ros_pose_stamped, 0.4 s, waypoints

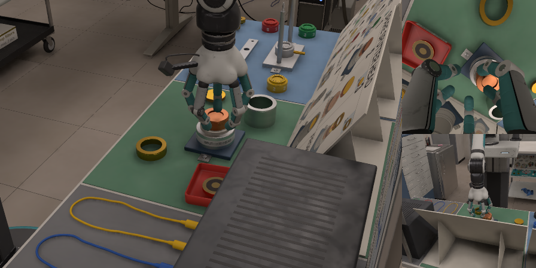R 639 60 95, 0 0 -100, 30 95 0, 54, tips 0 -35 147, 33 -11 146, 20 28 147, -20 28 147, -33 -11 146. Base. Camera 902 -790 664, -27 78 -57, 95 33 -1
pose: {position: {x: 0.6386, y: 0.0603, z: 0.0953}, orientation: {x: 0.151, y: 0.989, z: -0.002, w: 0.003}}
gripper: {position: 0.0537}
thumb: {thumb_x: 0.0000, thumb_y: -0.0352, thumb_z: 0.1468}
index: {index_x: 0.0329, index_y: -0.0108, index_z: 0.1460}
middle: {middle_x: 0.0203, middle_y: 0.0281, middle_z: 0.1467}
ring: {ring_x: -0.0204, ring_y: 0.0280, ring_z: 0.1467}
little: {little_x: -0.0330, little_y: -0.0107, little_z: 0.1465}
base: {forward: 0.0000, left: 0.0000, turn_left: 0.000}

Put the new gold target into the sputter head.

pose: {position: {x: 0.5950, y: 0.2196, z: 0.0739}, orientation: {x: -0.101, y: 0.995, z: 0.001, w: -0.001}}
gripper: {position: 0.0528}
thumb: {thumb_x: 0.0000, thumb_y: -0.0350, thumb_z: 0.1467}
index: {index_x: 0.0327, index_y: -0.0108, index_z: 0.1461}
middle: {middle_x: 0.0204, middle_y: 0.0282, middle_z: 0.1467}
ring: {ring_x: -0.0198, ring_y: 0.0276, ring_z: 0.1468}
little: {little_x: -0.0328, little_y: -0.0107, little_z: 0.1465}
base: {forward: 0.0001, left: 0.0000, turn_left: 0.000}
